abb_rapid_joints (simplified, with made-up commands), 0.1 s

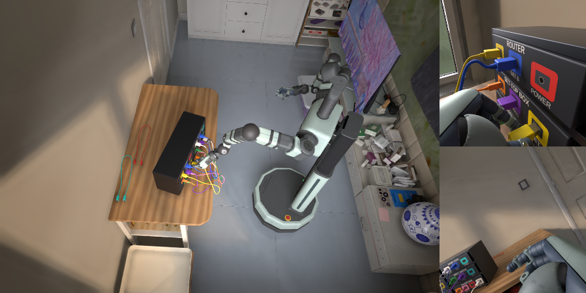R joints 145 72 -42 127 -66 -25 -33, 340 -244 212, 12 99 -10, 99 -11 11, 21, tips 13 16 104, 13 63 105, 5 37 62, -8 34 56. L joints 113 21 11 90 49 30 93, 596 439 117, 74 10 -67, 11 -99 -2, 4, tips 13 -28 104, 13 -52 105, 6 -37 53, -9 -36 47. Torso joints 713. Base. Camera 113 1187 1658, 22 -50 -83, -88 -48 5
T_ROB_R: MoveAbsJ [145.0,71.9,-41.9,127.2,-65.9,-25.5,-33.0], v10, fine, tool0;
T_ROB_R: g_MoveTo 21.3;
T_ROB_R: Set_thumb [12.5,15.9,104.4];
T_ROB_R: Set_index [12.7,62.8,105.3];
T_ROB_R: Set_middle [5.5,36.8,61.9];
T_ROB_R: Set_ring [-8.1,33.9,55.5];
T_ROB_L: MoveAbsJ [112.6,20.9,11.1,90.0,49.0,30.5,93.2], v10, fine, tool0;
T_ROB_L: g_MoveTo 3.9;
T_ROB_L: Set_thumb [13.5,-28.0,104.0];
T_ROB_L: Set_index [13.0,-51.7,104.7];
T_ROB_L: Set_middle [5.9,-37.4,52.8];
T_ROB_L: Set_ring [-8.6,-36.1,47.0];
Set_torso [713.3];
Set_base [0.0,0.0,0.0];

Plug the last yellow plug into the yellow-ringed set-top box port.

T_ROB_R: MoveAbsJ [145.0,72.0,-41.8,127.1,-65.8,-25.4,-32.9], v10, fine, tool0;
T_ROB_R: Set_thumb [12.6,16.0,104.4];
T_ROB_R: Set_index [12.5,63.3,105.3];
T_ROB_R: Set_middle [5.5,36.9,61.5];
T_ROB_R: Set_ring [-8.0,33.7,55.2];
T_ROB_L: MoveAbsJ [112.4,20.8,11.2,89.0,48.6,30.2,92.8], v40, fine, tool0;
T_ROB_L: g_MoveTo 0.0;
T_ROB_L: Set_thumb [15.8,-43.5,98.0];
T_ROB_L: Set_index [16.0,-34.6,98.0];
T_ROB_L: Set_middle [5.7,-37.4,53.2];
T_ROB_L: Set_ring [-8.6,-36.1,46.9];
Set_base [-0.1,-0.1,0.0];
